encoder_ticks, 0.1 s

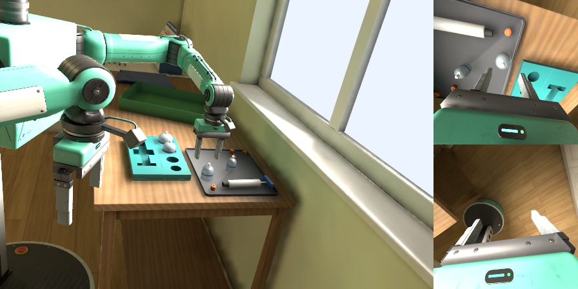R joints 133 79 -116 124 -75 99 -135, 421 -396 241, 0 0 -100, 0 -100 0, 110. L joints 93 40 -99 100 91 -83 -4, 591 186 88, -1 1 -100, -90 -44 0, 59. Torso joints 572. Base. Camera 652 -928 633, -3 91 -41, 98 11 18
3556,2947,730,3463,1199,3172,510,110,3107,2505,921,3190,3085,1102,2004,59,572,0,0,2048

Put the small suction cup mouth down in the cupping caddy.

3556,2947,730,3464,1199,3172,510,110,3103,2484,925,3161,3082,1103,1998,59,572,0,0,2048
